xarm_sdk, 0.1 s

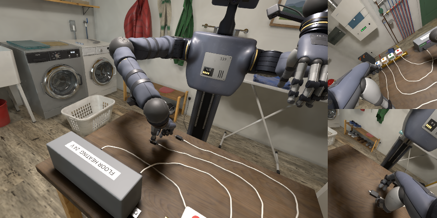R 443 -140 42, -2 -14 -99, -99 13 0, 29, tips 15 25 125, 24 69 125, 6 69 125, -10 40 66, -21 39 60. L 455 197 340, 0 0 -100, -100 0 0, 96, tips 15 12 123, 21 -106 124, 4 -106 125, -13 -107 122, -28 -104 102. Base. Camera 910 24 459, -83 -26 -50, -36 93 11
right.set_servo_cartesian([443.3, -140.1, 42.3, 179.9, -8.0, -97.6])
right.set_gripper_position(256)
right.move_thumb(15.0, 25.1, 124.7)
right.move_index(23.8, 68.8, 125.5)
right.move_middle(6.4, 69.2, 125.1)
right.move_ring(-10.2, 40.1, 65.7)
right.move_little(-21.5, 39.3, 59.6)
left.set_servo_cartesian([455.4, 196.6, 340.3, 179.9, 0.0, -90.1])
left.set_gripper_position(850)
left.move_thumb(15.1, 12.0, 123.1)
left.move_index(21.1, -105.6, 124.2)
left.move_middle(4.0, -106.2, 125.3)
left.move_ring(-12.5, -106.9, 121.5)
left.move_little(-28.1, -104.4, 102.2)
base.move(0.0, 0.0, 0.0)

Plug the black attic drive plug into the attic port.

right.set_servo_cartesian([443.5, -143.6, 23.1, 179.9, -8.0, -97.7])
right.set_gripper_position(208)
right.move_thumb(15.0, 30.1, 124.7)
right.move_index(23.8, 63.8, 125.5)
right.move_middle(6.4, 65.3, 125.1)
right.move_ring(-10.2, 40.5, 65.0)
right.move_little(-20.8, 38.5, 59.1)
left.set_servo_cartesian([455.5, 196.5, 340.3, 179.9, 0.0, -90.1])
